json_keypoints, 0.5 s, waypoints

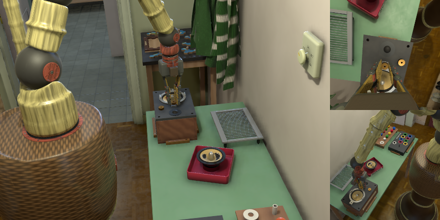R 485 346 156, 0 0 -100, -100 -5 0, 20. Base. Camera 187 -1089 956, 15 85 -50, 97 -22 -7
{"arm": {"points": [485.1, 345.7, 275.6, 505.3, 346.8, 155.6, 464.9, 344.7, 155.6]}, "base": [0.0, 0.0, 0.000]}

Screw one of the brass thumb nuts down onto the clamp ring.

{"arm": {"points": [485.7, 346.0, 275.5, 505.5, 329.4, 155.6, 465.9, 362.3, 155.5]}, "base": [0.1, 0.1, 0.000]}
